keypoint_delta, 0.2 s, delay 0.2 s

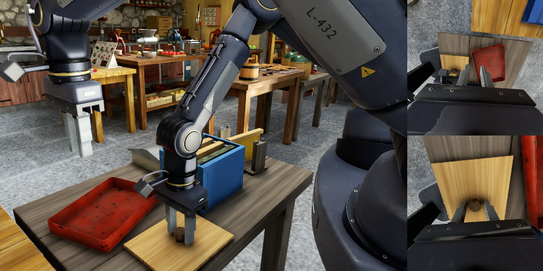R -41 420 509, 0 100 0, -76 0 65, 42. L -216 209 476, 0 100 0, -76 0 65, 25. Base. Camera 452, 1 36 93, 100 -2 0

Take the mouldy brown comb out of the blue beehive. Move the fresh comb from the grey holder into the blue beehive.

R502431505499501499500501501 L500500500 B500500500
